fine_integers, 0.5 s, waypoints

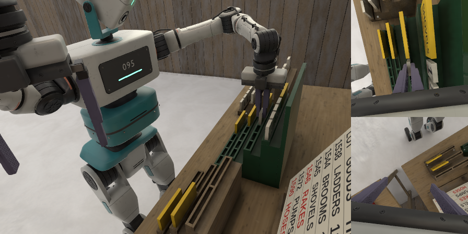R 390 -352 401, 0 0 -100, 52 86 0, 128. L 486 269 163, -2 10 -99, 99 14 0, 9. Base. Camera 740 -437 612, -59 62 -52, 77 63 -13
39020,-35176,40120,8422,30247,62,12800,48577,26890,16330,-20054,-23126,-1037,885,0,0,0

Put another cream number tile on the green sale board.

39016,-35191,40089,8428,30249,62,12800,48563,26865,16295,-20059,-23120,-1035,2385,-3,0,0
